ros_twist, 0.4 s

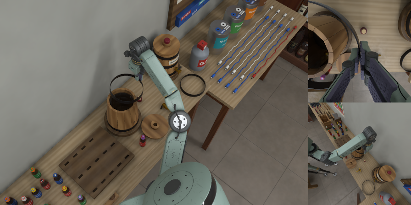R 803 -84 244, 5 0 -100, 49 -87 2, 2. Base. Camera -23 193 1496, 46 -21 -86, -33 -94 6

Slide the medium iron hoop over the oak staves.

twist: {linear: {x: -0.045, y: 0.108, z: -0.026}, angular: {x: -0.15, y: -0.01, z: 0.57}}
gripper: {position: 0.000}
cmd_vel: {linear: {x: 0.000, y: 0.000}, angular: {z: 0.000}}
